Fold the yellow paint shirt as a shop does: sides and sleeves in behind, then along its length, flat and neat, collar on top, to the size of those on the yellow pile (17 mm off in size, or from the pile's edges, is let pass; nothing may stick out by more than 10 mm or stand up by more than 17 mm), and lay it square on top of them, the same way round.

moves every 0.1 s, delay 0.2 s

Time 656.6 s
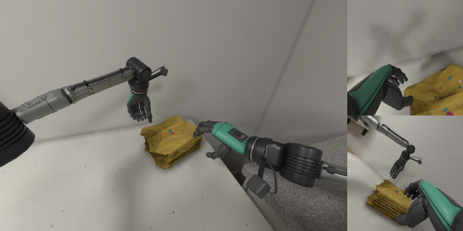C532 R523576325461581545450441563054t515512624i521582625m504581625r487582622l472584609e625544241 L471577368523596483560473424042t515481625i521425625m504424625r487424622l472422609e422535290 E498522

L500500500
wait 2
L500501500m500501500
L499503501499500500500
L498505502498500499500
L498506502
L499506502499500499500t500499500r500501500l500501500
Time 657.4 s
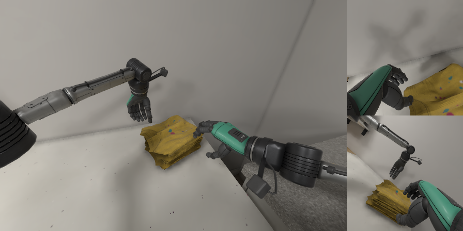C532 R523576325461581545450441563054t515512624i521582625m504581625r487582622l472584609e625544241 L471578369523596482559471425041t515481625i521425625m504425625r487424622l472422609e423536290 E498522

L499506501498500499500
L500505501498500498500
L500506501498500498500
L500506500
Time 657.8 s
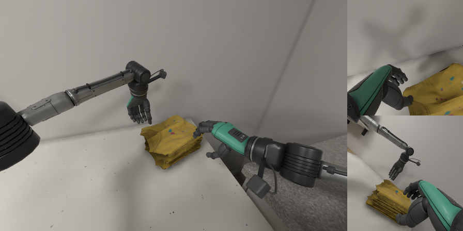C532 R523576325461581545450441563054t515512624i521582625m504581625r487582622l472584609e625544241 L470581369525595479559468426041t515481625i521425625m504425625r487425622l472423609e424537290 E498522

L499506500499500499500i500501500m500501500
L499505500498500498500
L500505500
L500506500498500498500
